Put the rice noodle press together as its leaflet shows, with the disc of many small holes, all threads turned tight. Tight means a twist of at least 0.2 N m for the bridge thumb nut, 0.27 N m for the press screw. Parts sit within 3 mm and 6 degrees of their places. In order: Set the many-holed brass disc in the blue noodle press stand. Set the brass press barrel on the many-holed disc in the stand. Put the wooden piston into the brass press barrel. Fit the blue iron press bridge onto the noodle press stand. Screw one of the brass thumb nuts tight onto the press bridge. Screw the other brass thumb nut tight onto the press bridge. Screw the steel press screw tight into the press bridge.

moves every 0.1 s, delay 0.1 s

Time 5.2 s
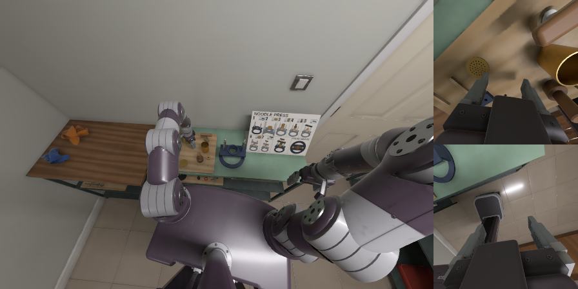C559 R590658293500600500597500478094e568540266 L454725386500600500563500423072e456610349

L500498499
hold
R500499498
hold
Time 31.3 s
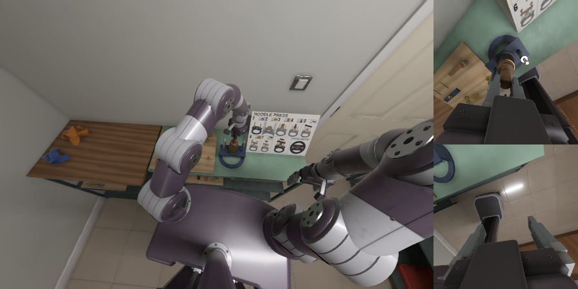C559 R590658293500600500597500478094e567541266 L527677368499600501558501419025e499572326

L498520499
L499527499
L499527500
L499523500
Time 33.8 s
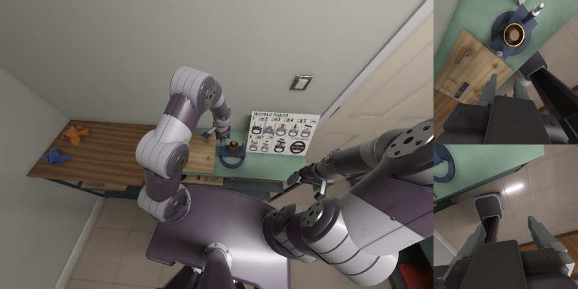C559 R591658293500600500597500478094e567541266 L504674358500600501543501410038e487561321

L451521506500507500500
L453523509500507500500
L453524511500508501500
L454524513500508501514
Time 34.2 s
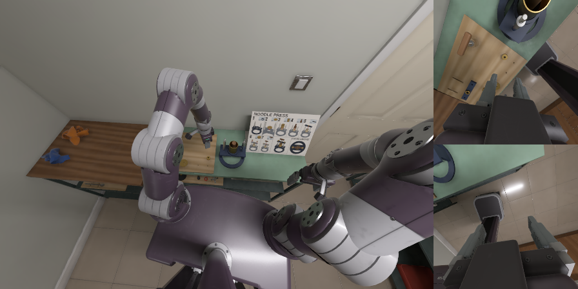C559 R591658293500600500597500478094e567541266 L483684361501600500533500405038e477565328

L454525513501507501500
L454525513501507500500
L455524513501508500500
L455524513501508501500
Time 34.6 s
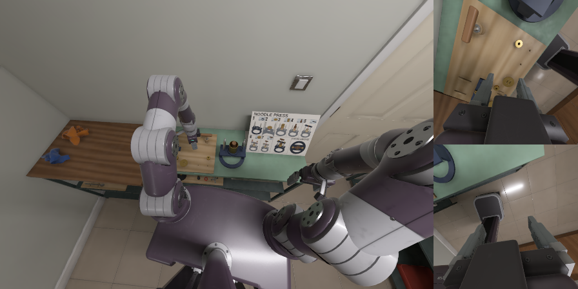C559 R591658293500600500597500478094e567541266 L464695367501600500522500402052e465574336

L454525513501507501500
L454525514500507501500
L455525514500507501500
L455525513501507501500
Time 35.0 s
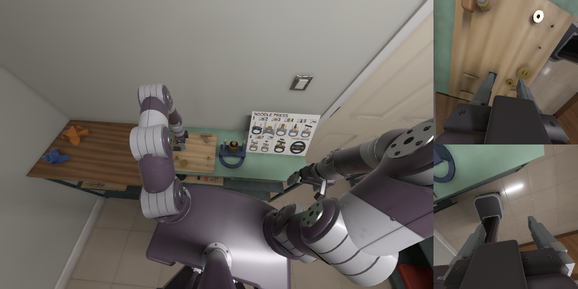C559 R591658293500600500597500478094e567541266 L445705373501600499511499401052e452585341

L455525513501508500500
L456524513501508500500
L457523512501507501500
L463520511501506501500
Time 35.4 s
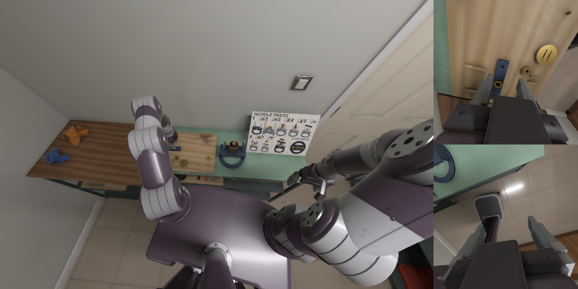C559 R591658293500600500597500478094e567541266 L426716379501600499499499400052e439599343

L473514508501504501500
L484508504501502501500
L494503501501501501500
L499500500
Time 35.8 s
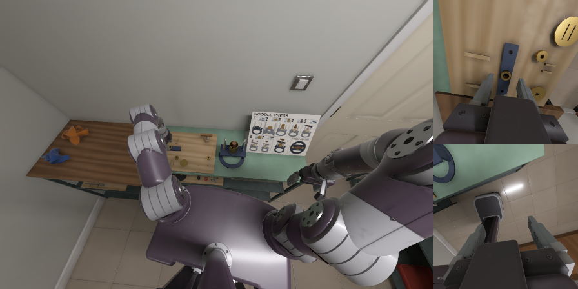C559 R591658293500600500597500478094e568541265 L416722382501600499494499400052e433609343

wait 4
L501499499
hold
hold
L501498499
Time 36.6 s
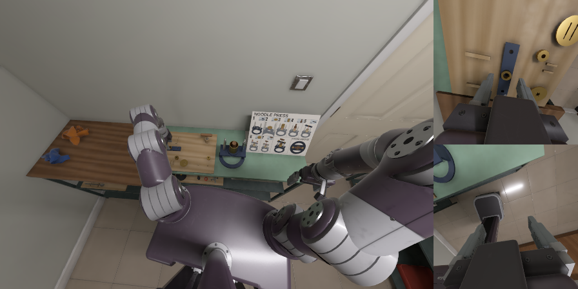C559 R591658293500600500597500478094e567541266 L416722382500600500494500400052e432610343

hold
L501500499
L500508498
L500515497
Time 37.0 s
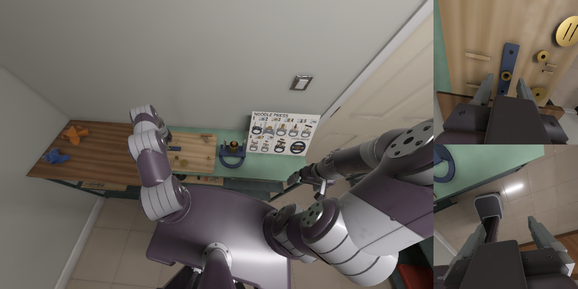C559 R591658293500600500597500478094e567541266 L416722382500600500494500400052e432610343

L500519498
L500520499
L500517498
L500512498
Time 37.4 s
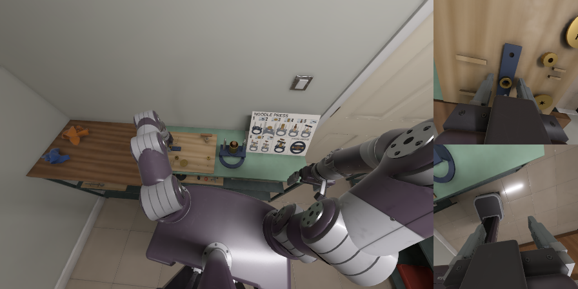C559 R591658293500600500597500478094e567541266 L416731381500600499494499400052e432617343

L501505499
hold
hold
L500499499500500500470
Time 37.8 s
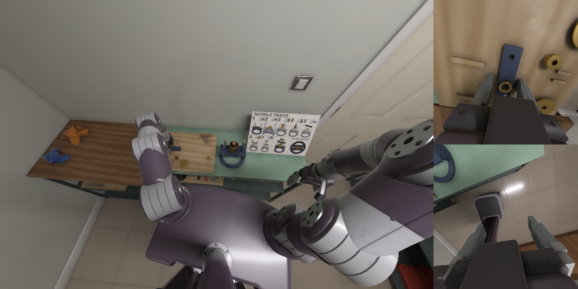C559 R591658293500600500597500478094e567541266 L416733381500600500494500400052e432621343

hold
hold
hold
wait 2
L500488499
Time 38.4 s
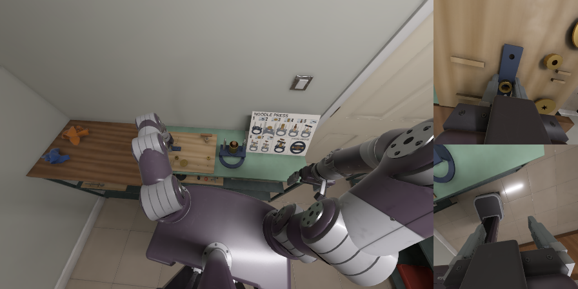C559 R591658293500600500597500478094e567541266 L416733381500600500494500400032e432621343

L501476499
L506462498
L513453495
L522451493
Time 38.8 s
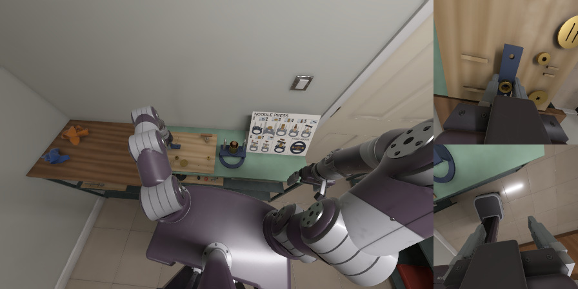C559 R591658293500600500597500478094e568541265 L418723381500600500494500400032e433611343

Re500501501 L530455490e518452499
L536461488
L540465487
L543469486
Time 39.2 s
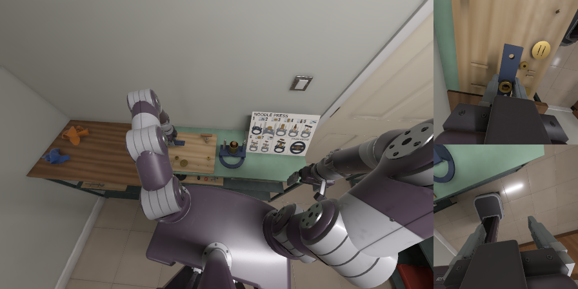C559 R591658293500600500597500478094e567541265 L431706377500600500494500400032e440591342

L545472485
L546475485
L547476485500501500500
L547477484
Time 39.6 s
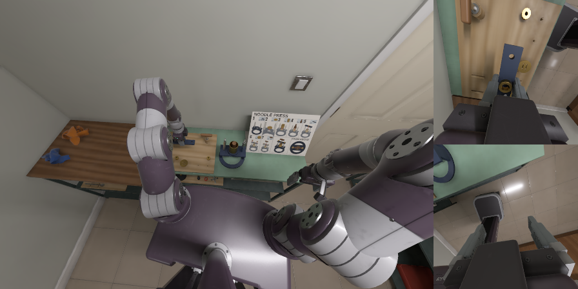C559 R591658293500600500597500478094e567541265 L450695371500600500494500400032e452578338

L547477484
L547477485
L547477485
L547478484
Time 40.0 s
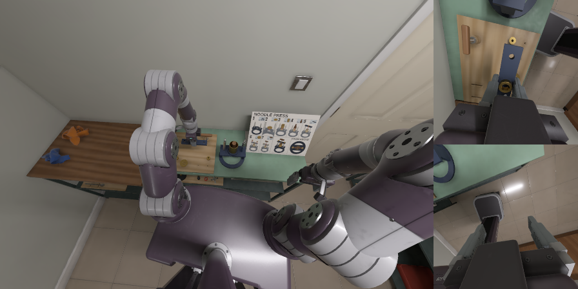C559 R591658293500600500597500478094e567541265 L470686365499600500493500400032e466568333

L547478485
L547478486
L548479488
L549480492
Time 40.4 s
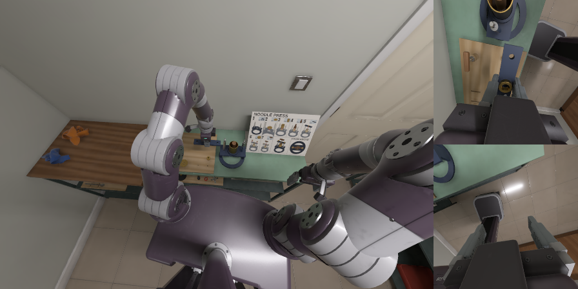C559 R590658293500600500597500478094e567541266 L490677359500600500493500400032e478562325

L550482497
L550487505
L550492513500501499500
L547498519
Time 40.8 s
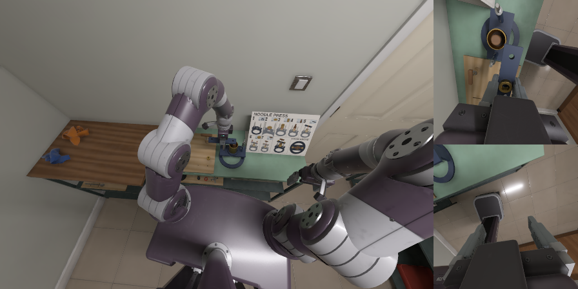C559 R590658293500600500597500478094e567541266 L511671360499600500493500400032e489561321

L541504520
L529509515500500499500
L516510508
L507506503
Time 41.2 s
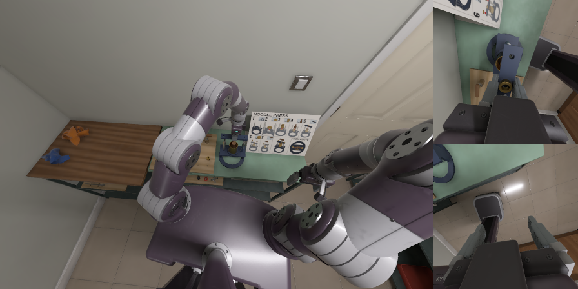C559 R590659293500600500597500478094e566541265 L526675367500600499493499400032e497569325

hold
hold
hold
hold
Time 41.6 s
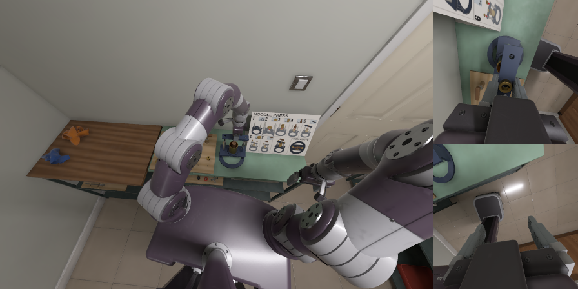C559 R590658293500600500597500478094e567541265 L528676367500600500493500400032e499571326

L499498500
L498498500
hold
hold
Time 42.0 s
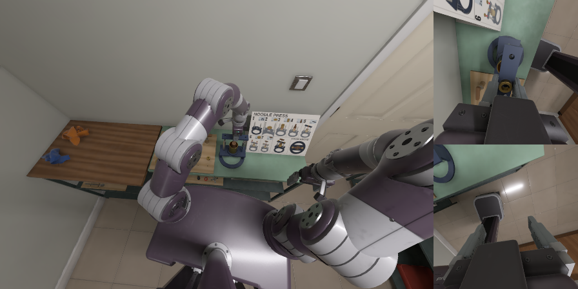C559 R590659293500600500597500478094e567541265 L527676368500600500493500400032e499572326

hold
L499502499501500500500
L499506499
L499507499501500500500
L499506499
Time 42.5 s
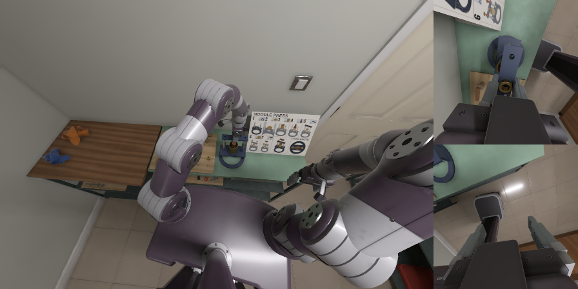C559 R590659293500600500597500478094e567541265 L527678368500600500493500400032e499572326

L499507499
L499507499
L499508499
L499507499
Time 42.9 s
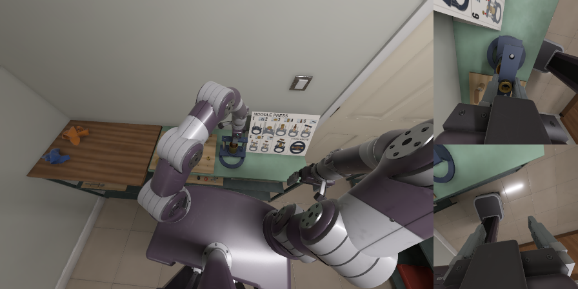C559 R590659293500600500597500478094e567541265 L527682368500600501493501400032e500575327

hold
L499500499
hold
hold
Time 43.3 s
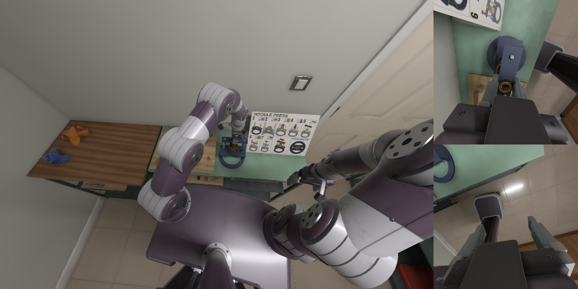C559 R590659293500600500597500478094e567541266 L528684368501600501492501400032e500576328

L499498499
L499497499
L499498498
L499500498
L499502499
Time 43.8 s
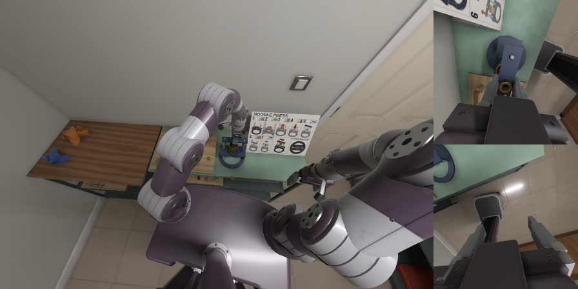C559 R590659293500600500597500478094e567541265 L527684368500600501493501400032e500576328

L499502500
L499503499
L499503499
hold
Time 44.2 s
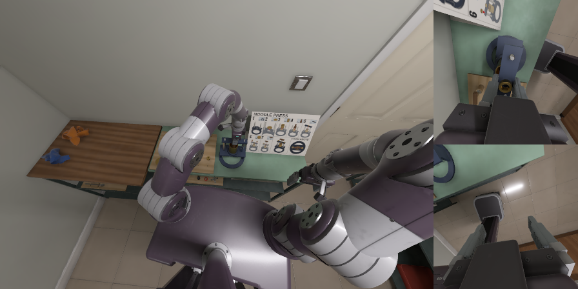C559 R590658293500600500597500478094e567541265 L527686367500600501493501400032e501578328

hold
L499498499
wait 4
L499498498
hold
hold
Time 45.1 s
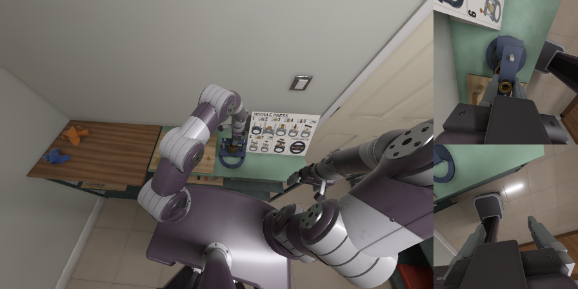C559 R590659293500600500597500478094e567541265 L528687367500600501493501400032e501578328

L499499499500500500514
hold
hold
hold
